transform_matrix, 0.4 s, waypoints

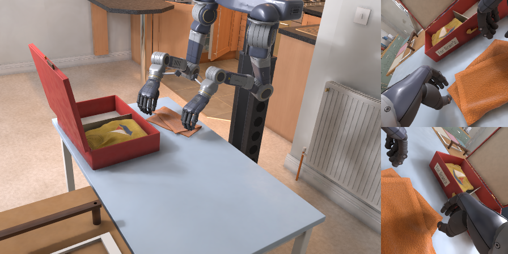R 461 -23 49, 0 0 -100, 81 59 0, 23, tips 15 27 124, 21 66 125, 4 66 125, -13 66 121, -28 68 109. L 372 170 49, 0 0 -100, -98 -18 0, 23, tips 15 -28 124, 21 -66 125, 4 -66 125, -13 -67 122, -27 -68 109. Base. Camera 1127 1302 776, -49 -73 -48, -85 53 6
right matrix: -0.588 0.809 -0.004 0.461 0.809 0.588 -0.001 -0.023 0.001 -0.004 -1.000 0.049; gripper: 0.023; thumb: 0.015 0.027 0.124; index: 0.021 0.066 0.125; middle: 0.004 0.066 0.125; ring: -0.013 0.066 0.121; little: -0.028 0.068 0.109
left matrix: 0.182 -0.983 -0.001 0.372 -0.983 -0.182 0.001 0.170 -0.002 0.001 -1.000 0.049; gripper: 0.023; thumb: 0.015 -0.028 0.124; index: 0.021 -0.066 0.125; middle: 0.004 -0.066 0.125; ring: -0.013 -0.067 0.122; little: -0.027 -0.068 0.109
base: 0.000 0.000 0.000

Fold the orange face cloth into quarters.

right matrix: -0.580 0.814 0.004 0.461 0.814 0.580 -0.010 -0.025 -0.010 -0.003 -1.000 0.017; thumb: 0.015 0.028 0.124
left matrix: 0.181 -0.983 -0.001 0.375 -0.983 -0.182 0.002 0.173 -0.002 0.001 -1.000 0.017; thumb: 0.015 -0.027 0.125; index: 0.021 -0.067 0.125; ring: -0.013 -0.067 0.121
